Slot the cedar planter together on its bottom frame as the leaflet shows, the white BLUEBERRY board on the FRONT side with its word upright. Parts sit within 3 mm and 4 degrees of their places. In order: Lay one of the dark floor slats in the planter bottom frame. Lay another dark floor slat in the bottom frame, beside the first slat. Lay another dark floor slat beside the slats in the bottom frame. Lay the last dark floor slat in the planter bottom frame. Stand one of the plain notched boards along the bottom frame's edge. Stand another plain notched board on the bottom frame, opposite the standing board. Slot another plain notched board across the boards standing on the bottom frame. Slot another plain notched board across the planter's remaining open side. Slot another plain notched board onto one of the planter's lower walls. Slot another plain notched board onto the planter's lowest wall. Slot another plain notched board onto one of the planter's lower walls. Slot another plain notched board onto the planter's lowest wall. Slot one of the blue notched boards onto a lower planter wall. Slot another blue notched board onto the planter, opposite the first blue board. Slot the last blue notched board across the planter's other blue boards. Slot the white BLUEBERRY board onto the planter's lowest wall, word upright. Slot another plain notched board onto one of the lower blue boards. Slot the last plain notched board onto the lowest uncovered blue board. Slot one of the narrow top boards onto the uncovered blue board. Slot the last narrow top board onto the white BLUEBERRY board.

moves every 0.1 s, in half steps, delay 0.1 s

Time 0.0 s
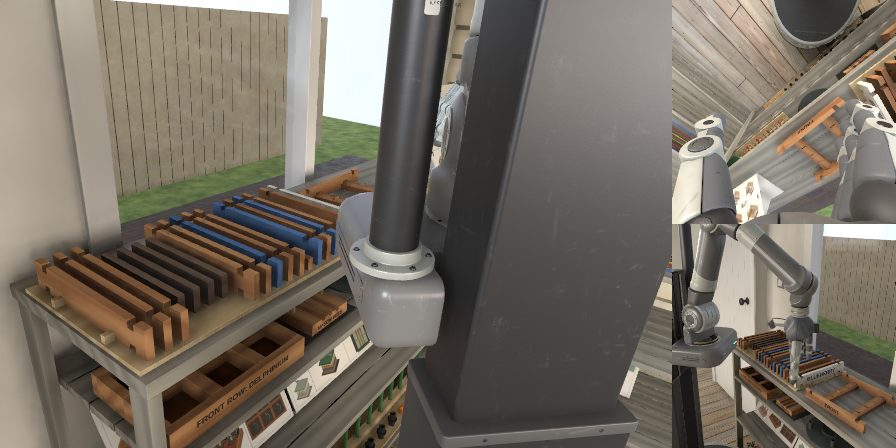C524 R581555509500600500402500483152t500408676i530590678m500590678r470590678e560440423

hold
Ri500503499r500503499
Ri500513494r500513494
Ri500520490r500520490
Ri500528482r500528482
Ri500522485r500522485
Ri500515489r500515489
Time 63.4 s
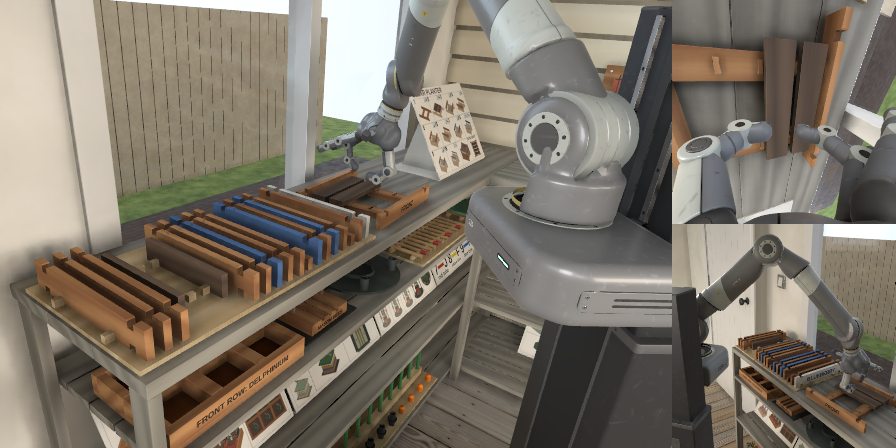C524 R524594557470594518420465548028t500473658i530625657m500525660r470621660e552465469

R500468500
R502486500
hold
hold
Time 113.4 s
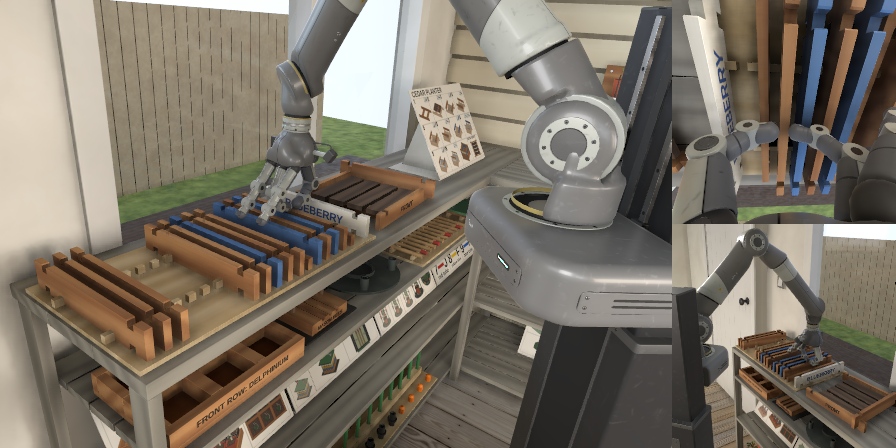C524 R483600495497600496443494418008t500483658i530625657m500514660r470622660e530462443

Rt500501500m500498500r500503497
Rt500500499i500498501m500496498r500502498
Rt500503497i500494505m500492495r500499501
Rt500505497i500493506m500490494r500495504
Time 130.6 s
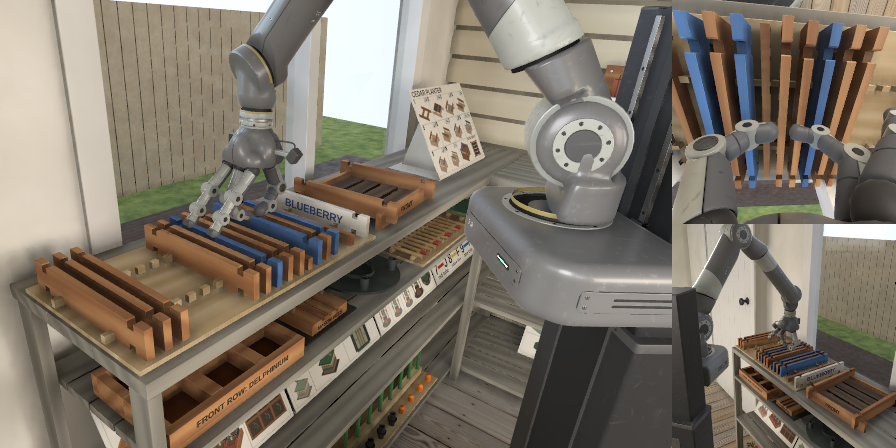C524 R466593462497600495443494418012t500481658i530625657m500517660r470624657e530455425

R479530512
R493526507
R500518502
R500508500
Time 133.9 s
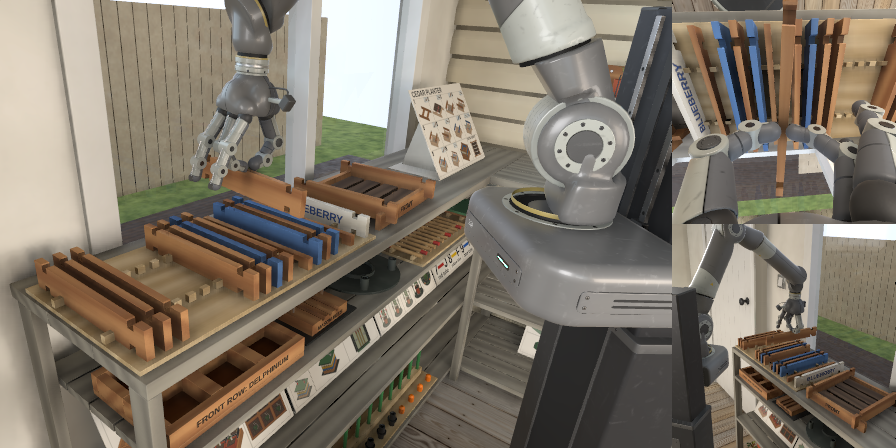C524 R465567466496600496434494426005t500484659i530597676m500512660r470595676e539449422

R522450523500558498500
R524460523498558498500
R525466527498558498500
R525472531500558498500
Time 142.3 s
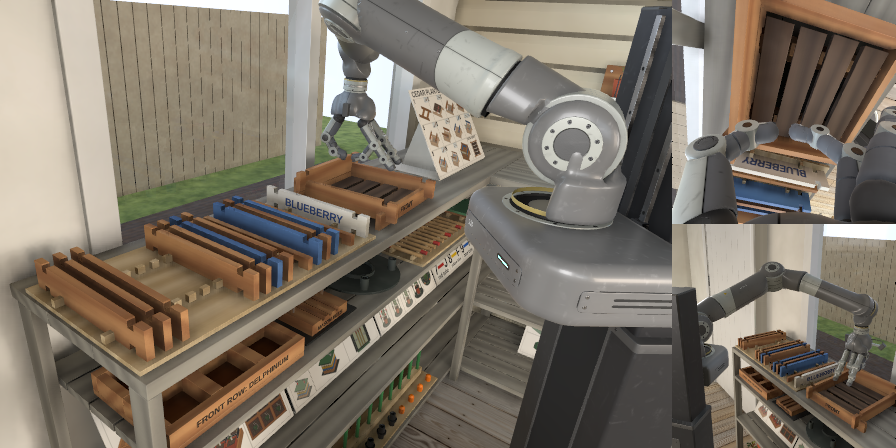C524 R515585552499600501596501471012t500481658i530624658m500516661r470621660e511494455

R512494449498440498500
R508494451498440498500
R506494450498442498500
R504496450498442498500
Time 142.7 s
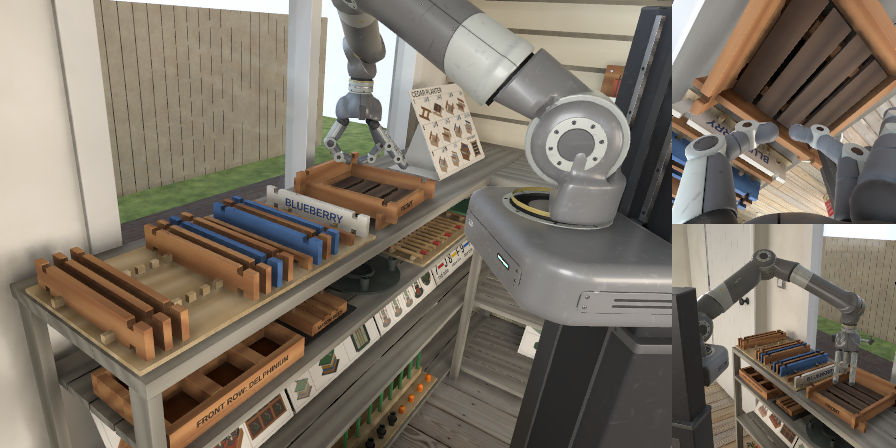C524 R518584540499600500599501517012t500481658i530625657m500516661r470621660e513482447

R501496451500442498500
R499496451500442498500
R500496449500442498500
R495496450500442500500e522464470
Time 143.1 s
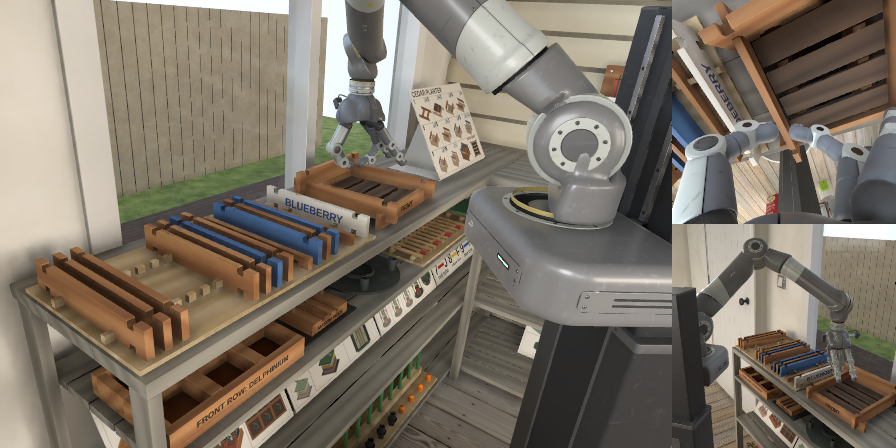C524 R518583529500600501581499559012t500481658i530625657m500516661r470621660e518471439

R493496452498442500500e524466472
R493496452498442498500
R493496454500444498500
R489498453500444500500
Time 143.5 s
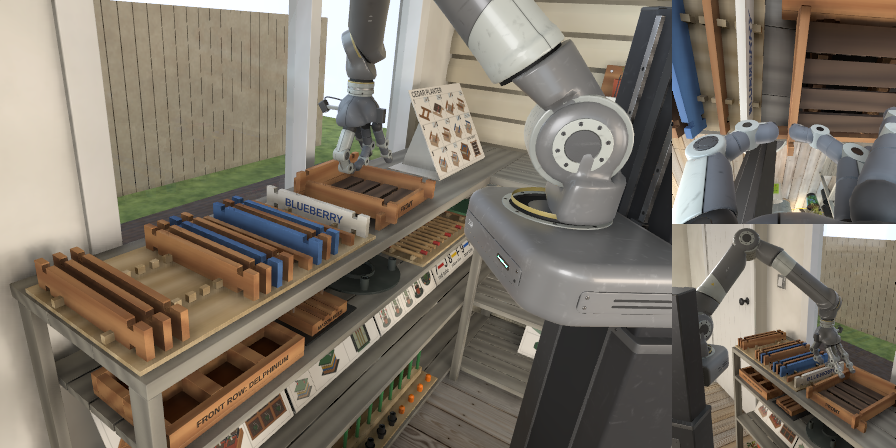C524 R517582518501600501546499589012t500481658i530625657m500516661r470621660e524462433

R487498451500442500500
R487498453500442500500
R485498452500442500500
R484498454500442500500
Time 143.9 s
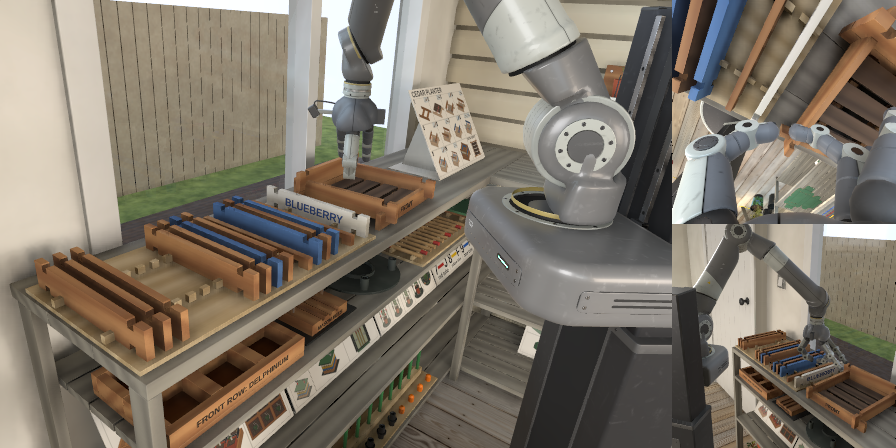C524 R514582508500600502503498600012t500481658i530625657m500516661r470621660e532455428

R482498456500442500500
R480498453500442500500
R480498455500442500500
R478498457500442500500
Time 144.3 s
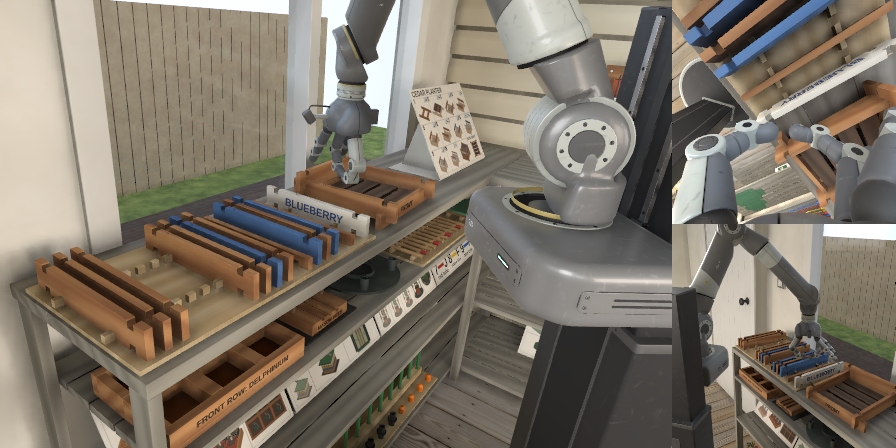C524 R510581497498600502458497591012t500481658i530625657m500516661r470621660e539450424

R478500457500442500500
R476500457500442500500
R475498459500442500500
R473500458500442502500
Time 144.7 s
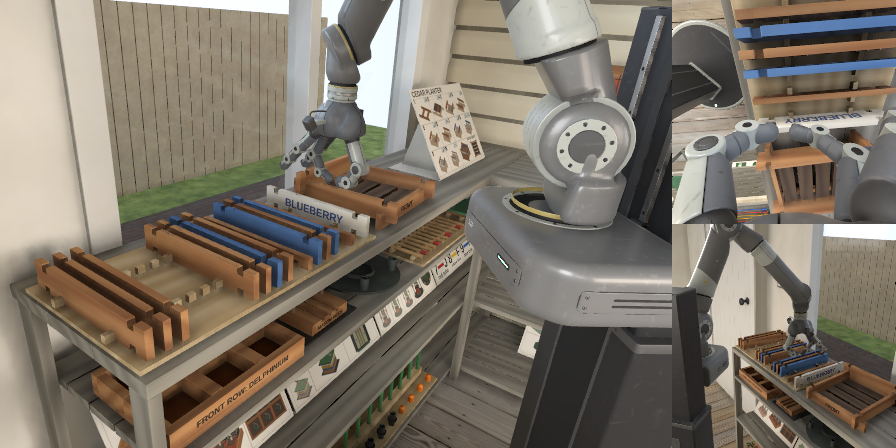C524 R505581488498600502422497562012t500481658i530625657m500516661r470621660e544446422

R473500460500444502500
R471500460500444500500
R471500460500442500500
R469500461498442502500
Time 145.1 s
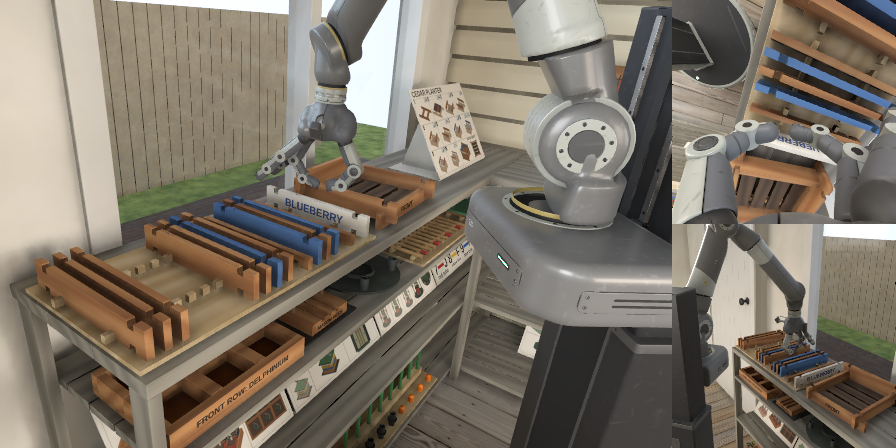C524 R499581479496600501403496522012t500481658i530625657m500516661r470621660e547445421

R468500463498442502500
R468500465500442502500
R466500465500442502500
R466502465500442500500
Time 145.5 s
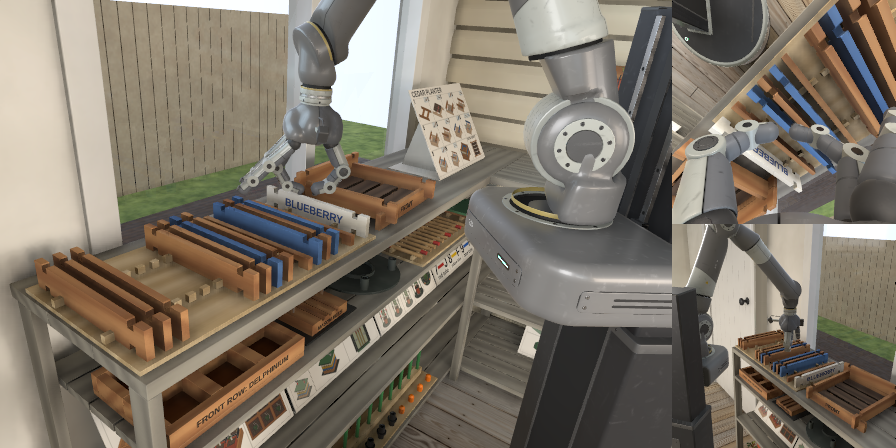C524 R492581470496600499403495476012t500481658i530625657m500516661r470621660e548445421

R464504467500442500500
R460502466500444502500
R456502463498450502500e480508496
R451506460498458500500
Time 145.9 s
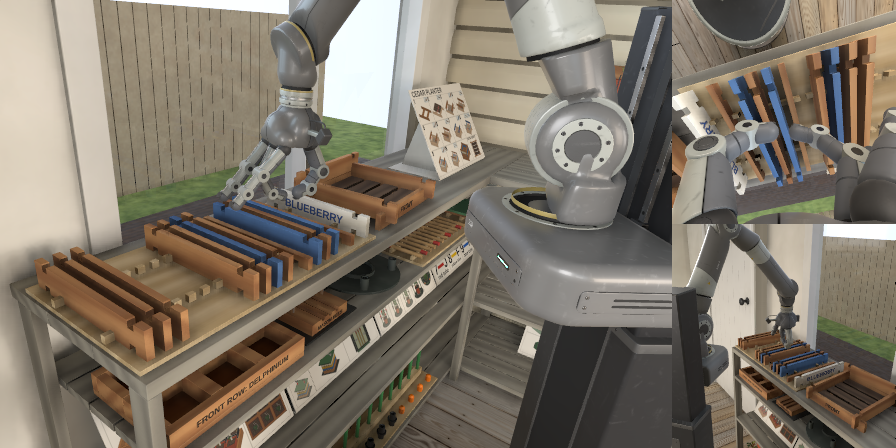C524 R483582462496600497423495436012t500481658i530625657m500516661r470621660e545446422

R443510458500468500500
R446512465500480502500
R458514474500490502500
R474518485
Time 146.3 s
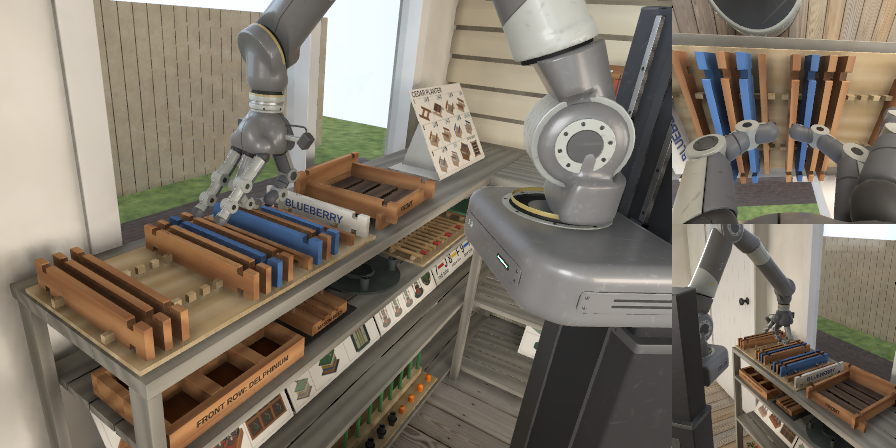C524 R472584454497600495442495419012t500481658i530625657m500516661r470621660e539449421

R487522493
R498520498
hold
hold
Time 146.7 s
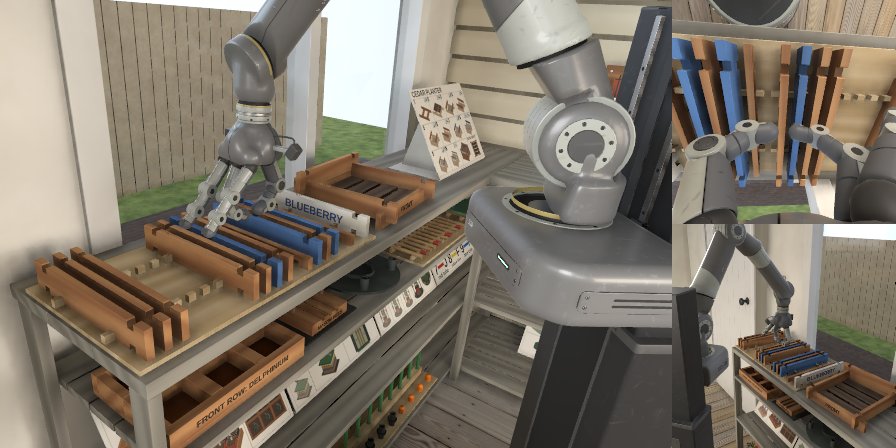C524 R468588452497600496443495418012t500481658i530625657m500516661r470621660e534452421

hold
hold
hold
R486508510
R472518519
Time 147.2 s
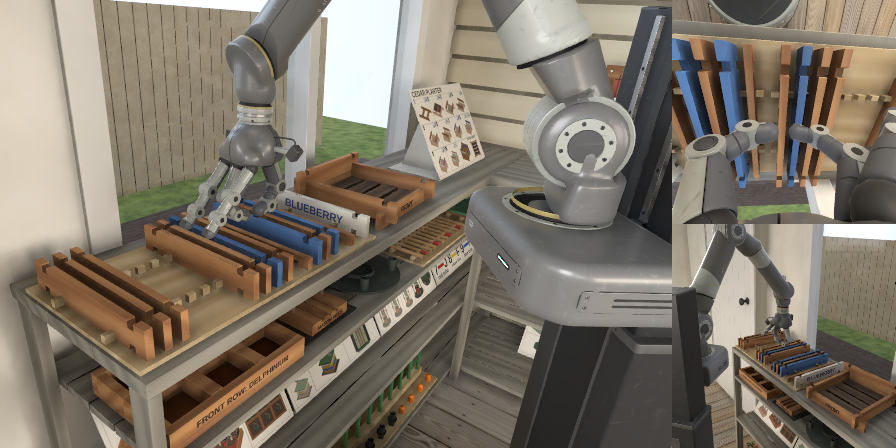C524 R468588452497600495443494418012t500481658i530625657m500516661r470621660e535452421

R462528527
R460530529
R470530521
R481530513
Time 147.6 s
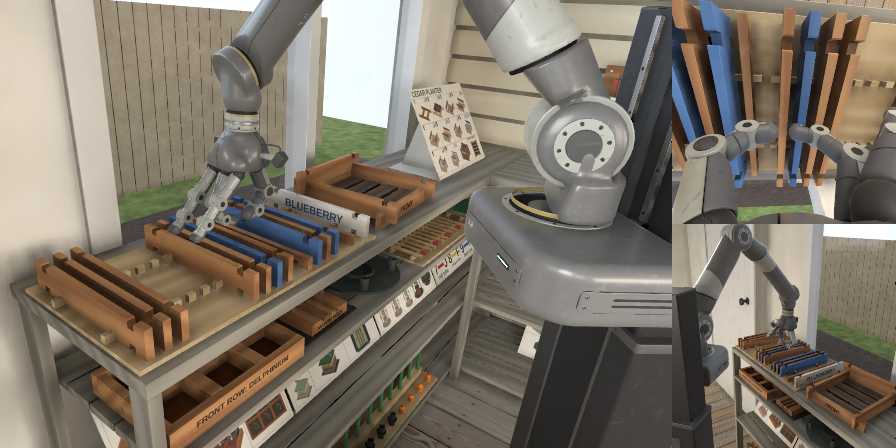C524 R461593457497600495443495418012t500481658i530625657m500516661r470621660e527458425

R491526506
R498518502
R500510500
hold
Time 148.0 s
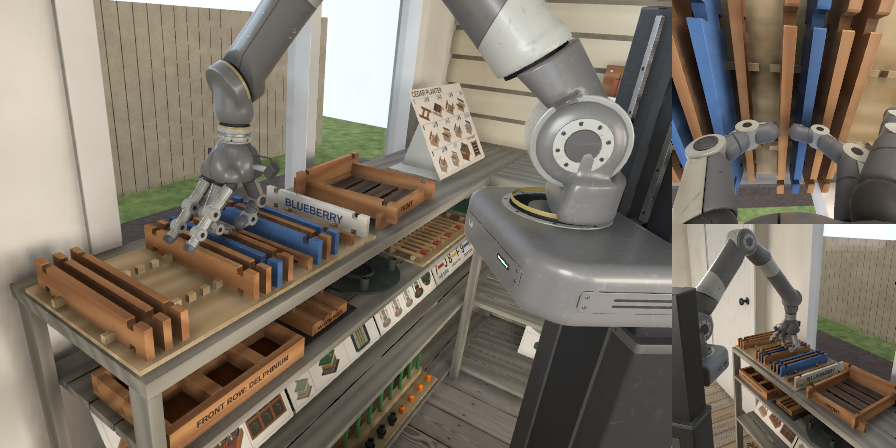C524 R458599459497600495443495418012t500481658i530625657m500516661r470621660e522462427

hold
hold
Rt500505500m500494500r500504497
hold
Rt500505500
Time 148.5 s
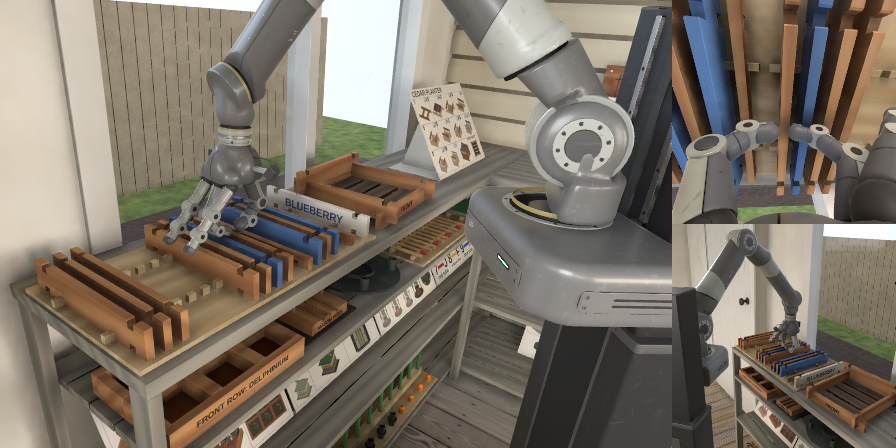C524 R458600459497600495443494418008t500483658i530625657m500514661r470623659e522462427

Rt500501500
Rt500501499i500498501m500495497r500499501
Rt500503497i500494505m500491494r500494505
Rt500505496i500493506m500489493r500493506
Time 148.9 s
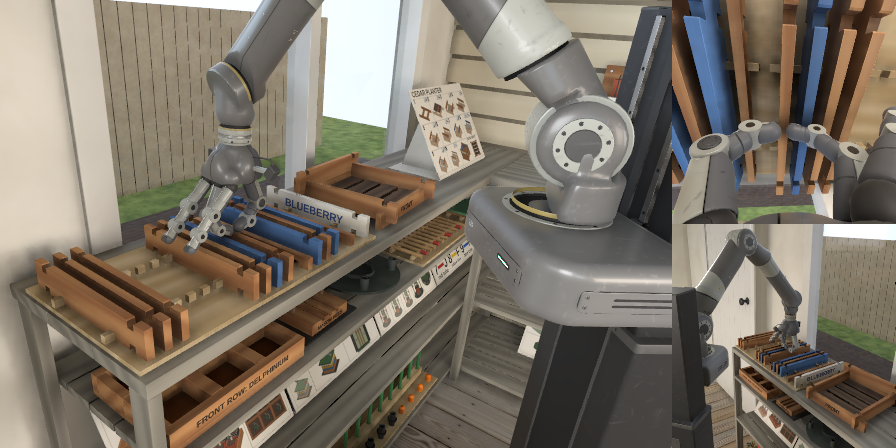C524 R458599459497600495443494418005t500484658i530623658m500513661r470624658e522462427

Ri500492506r500492506
Rt500506497i500492506m500489494r500492506
Ri500492506r500492506
Ri500492505r500492505
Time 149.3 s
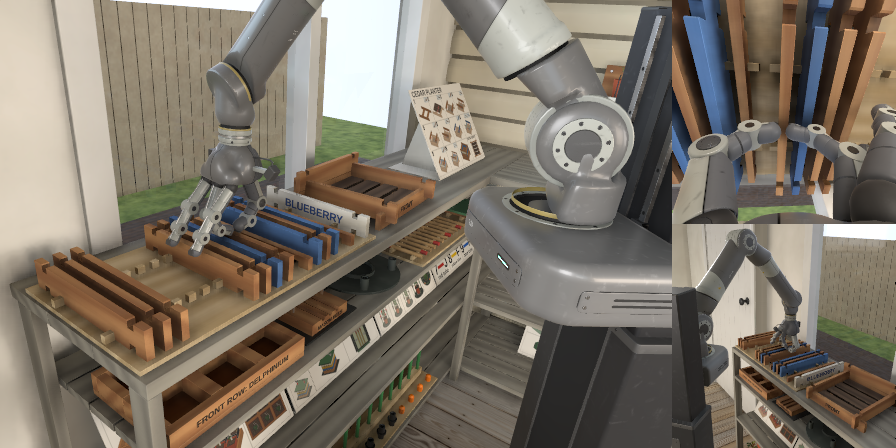C524 R458600459497600495443494418005t500484658i530614665m500512661r470614665e522462427

Ri500492505r500492505
Ri500492505r500492505
R500488500i500492505r500492505
R500464500i500492505r500492504
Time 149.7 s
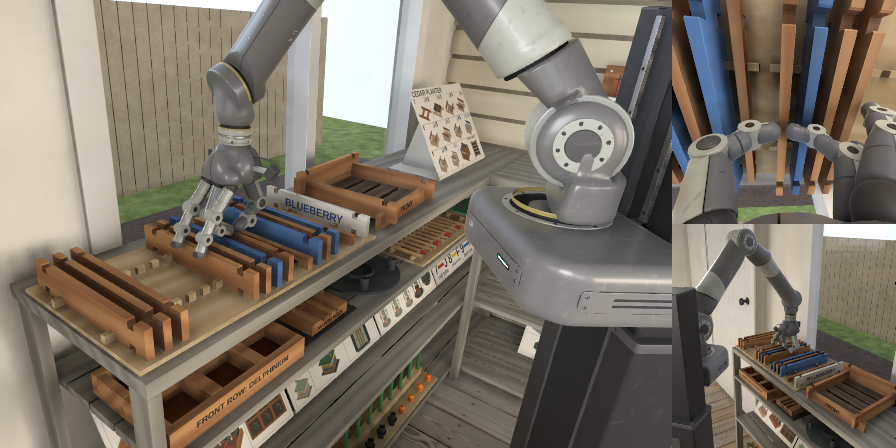C524 R458599459497600495443495418005t500484658i530605671m500512661r470605671e522462427

R500446500i500493504
R500438498
R504444503t500507496r500496502
R505458507
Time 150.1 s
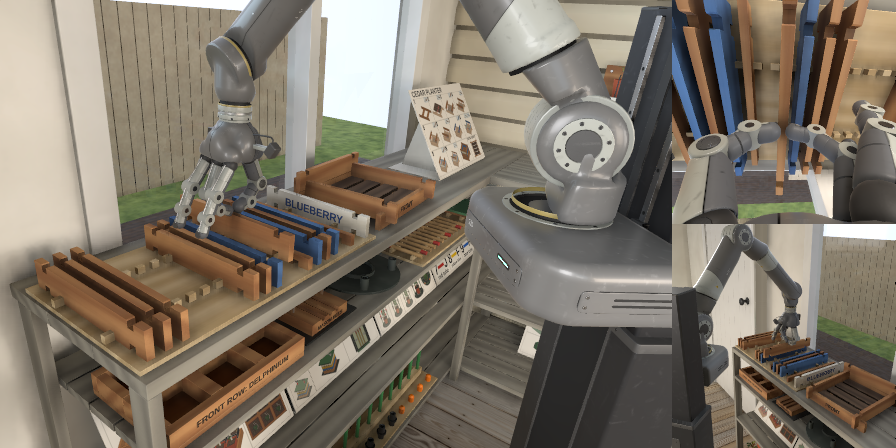C524 R458588458496600496443494418005t500484659i530597676m500512661r470598675e527457425

R521470518
R544478537500502498500
R566480558500510500500
R584482573500524500500
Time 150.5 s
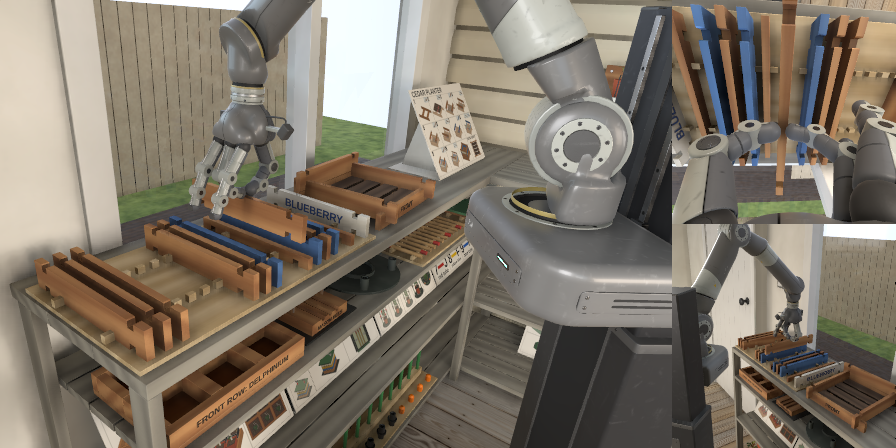C524 R465581465497600496442495419005t500484658i530597676m500512661r470595677e533453425

R592486581500538498500
R596488582500550498500e531486508
R596492582501556496500
R596492582501556496500
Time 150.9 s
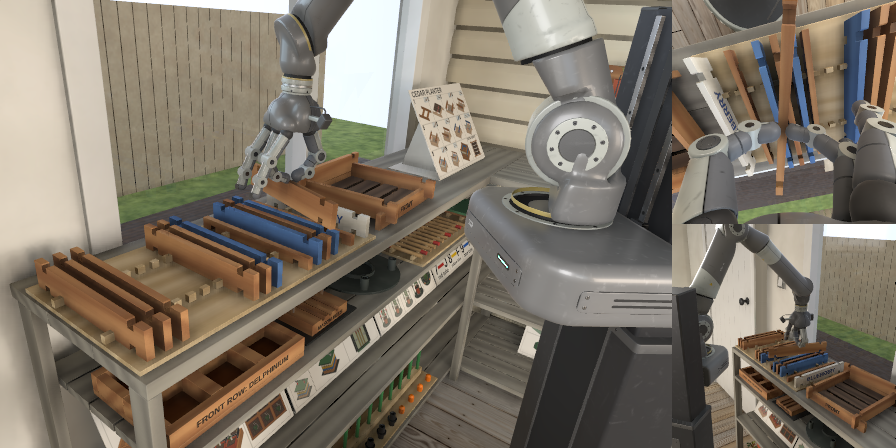C524 R486578483496600497419495441005t500484658i530597676m500512661r470595677e542449428

R596494582501556496500
R596494582501556496500
R596496582501556496500
R596498584501556496500
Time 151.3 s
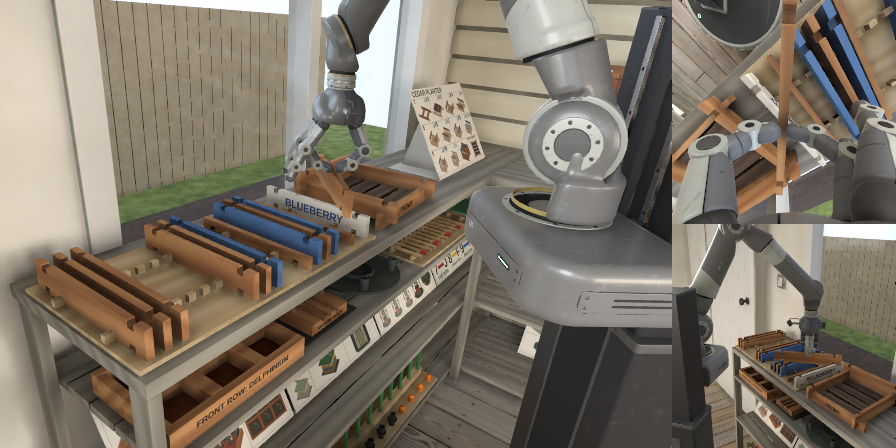C524 R508577501497600499402497481005t500484658i530597676m500512661r470595677e547448432

R596498584501556496500
R596498582501556496500
R595500579500554498500
R594502581500552498500
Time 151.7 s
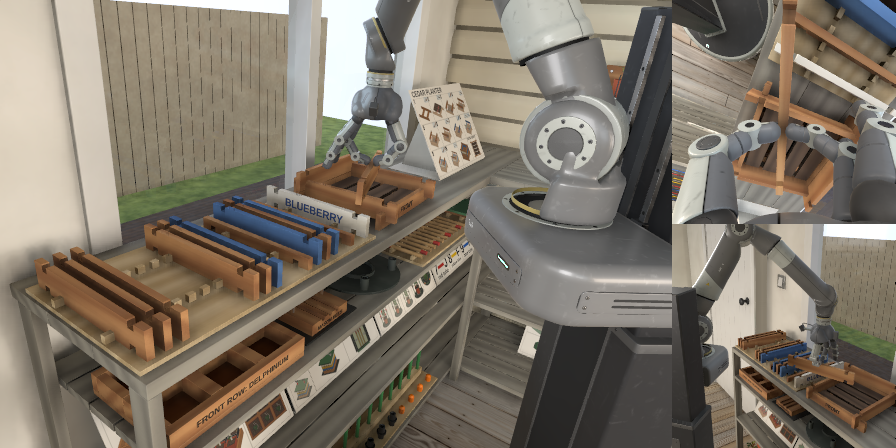C524 R529577519499600499403499525005t500484658i530597676m500512661r470595677e548450440

R587506576501542496500
R575508563500528498500
R560510550500514500500e498522540
R546512537
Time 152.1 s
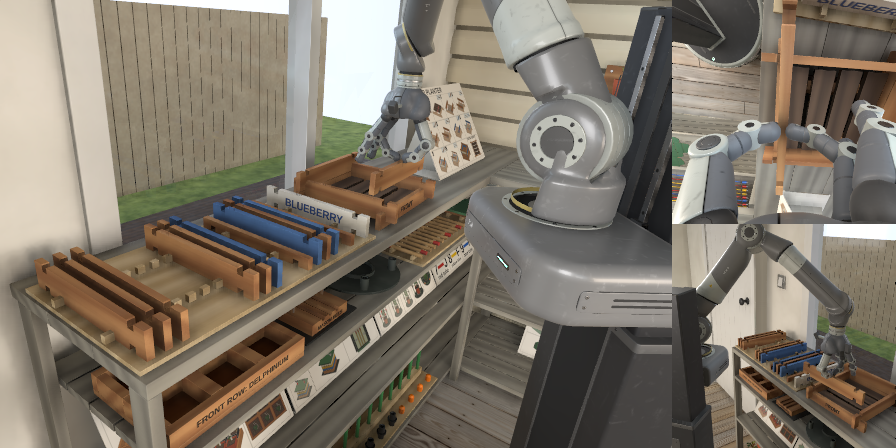C524 R547578535500600499414501551005t500484658i530597676m500512661r470595677e548455451

R526518523502500498500
R511524508
R502518500
hold
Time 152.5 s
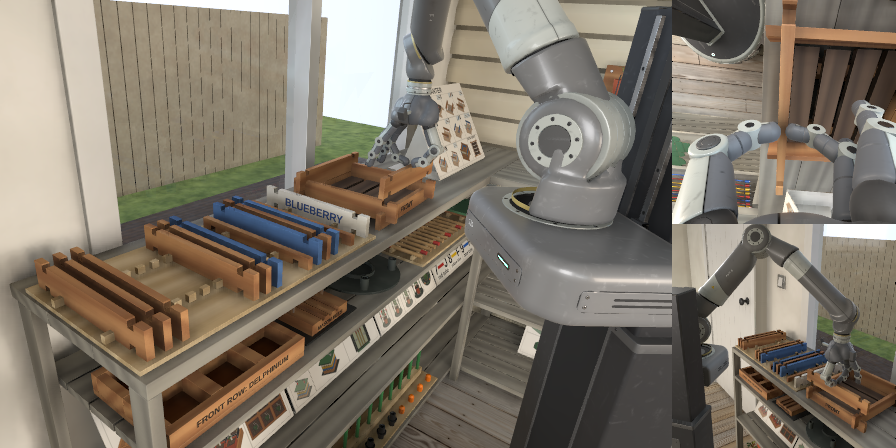C524 R553583539500600499414501552005t500484658i530597676m500512661r470595677e547459457

R500500500
hold
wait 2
R500502500
R498506500502500500500
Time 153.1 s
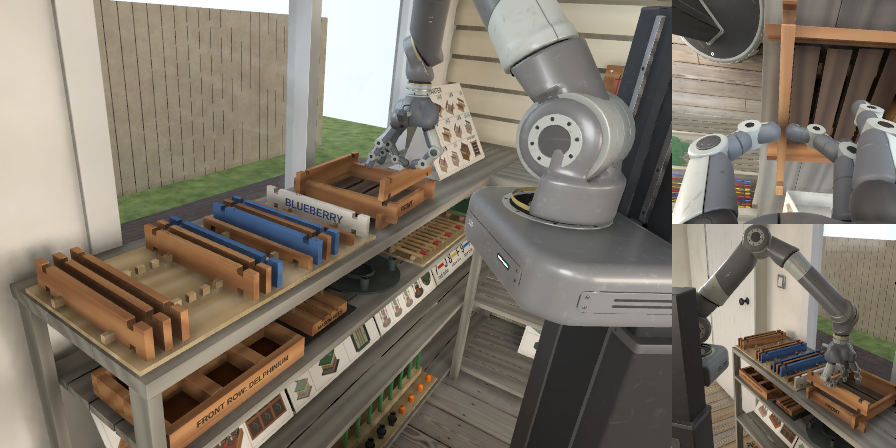C524 R553583539501600499414501552005t500484658i530597676m500512661r470595677e547459457

R498510500502500498500
R500510500502500498500
R500510500
R500510500
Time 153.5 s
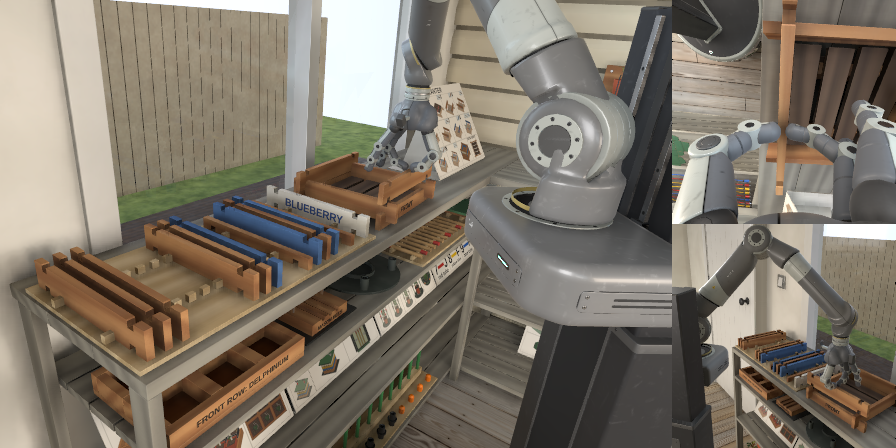C524 R552585539501600501414501552005t500484659i530597676m500512661r470595677e546460458

R500510500
R498510500
R500510500
R500510500
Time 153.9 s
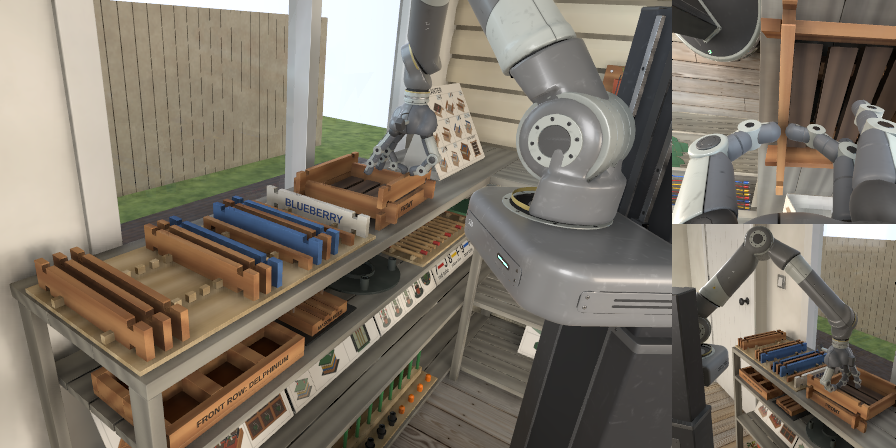C524 R552588539501600501414501552005t500484659i530597676m500512661r470595677e546460459

R500510500
R500510500
R500510500
R500510500
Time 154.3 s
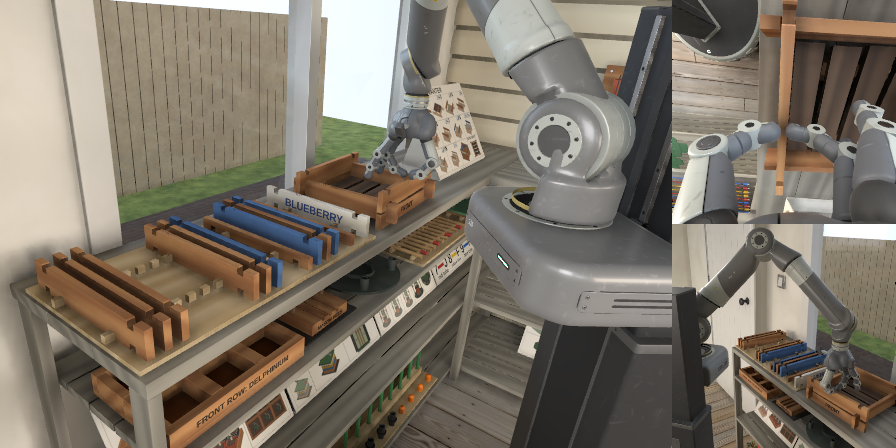C524 R552590539501600501414501552005t500484658i530597676m500512661r470595677e545462460

R500508500
hold
R500500500
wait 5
Rt500505497m500493497
Rt500501499m500498499
Rt500499500m500501500
Rt500497500m500503500
Rt500496500m500504500
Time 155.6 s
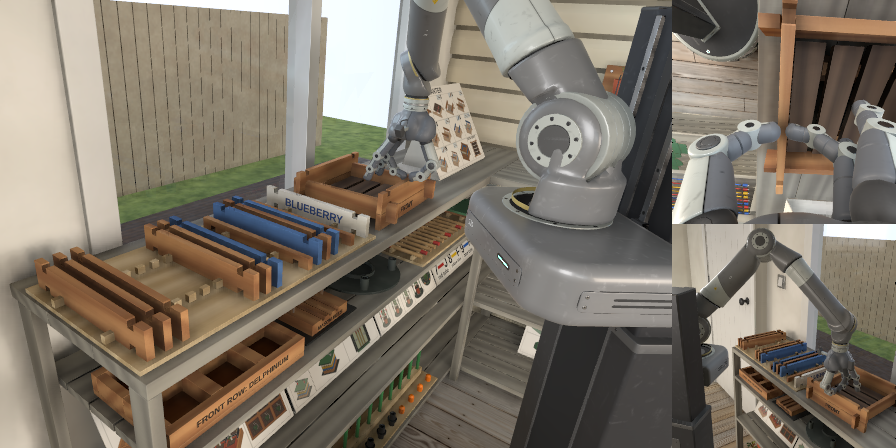C524 R552591539501600501414500552005t500483658i530597676m500512661r470595677e545462460

Rt500498500i500508496m500504500r500509496
Ri500516491r500517491
Ri500521487r500517490
R500494498i500517488m500500499r500514490
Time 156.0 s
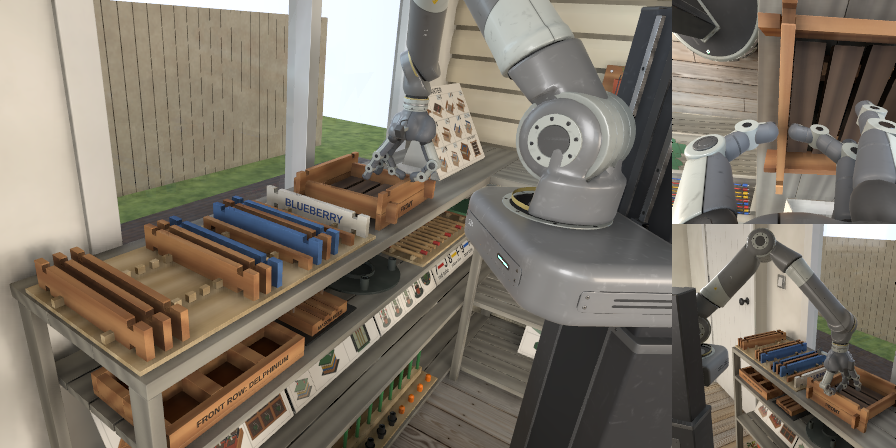C524 R552591539501600501414500552012t500481658i530604672m500516661r470603673e545462460

R500476498i500511491r500512491
R500462498i500508493r500512491
R496464497i500505496r500509493
R487472491i500505496
